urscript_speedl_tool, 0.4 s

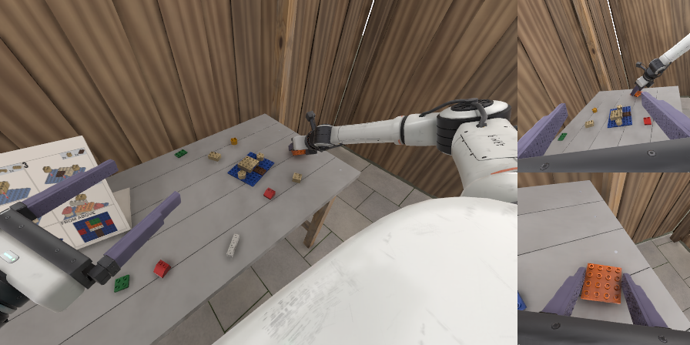R 176 523 666, -10 71 70, 99 0 14, 63. L -202 245 211, 39 13 91, 90 14 -41, 128. Base. Camera 561, 0 72 70, 100 0 0

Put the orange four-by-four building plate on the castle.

speedl(in_tool([0.079, -0.143, -0.124, 0.36, 0.01, -0.37]), a=5) # right
rq_move(150) # right
speedl(in_tool([0.000, 0.000, 0.000, 0.00, 0.00, 0.00]), a=5) # left
rq_move(0) # left
set_base([0.000, 0.000, 0.000])
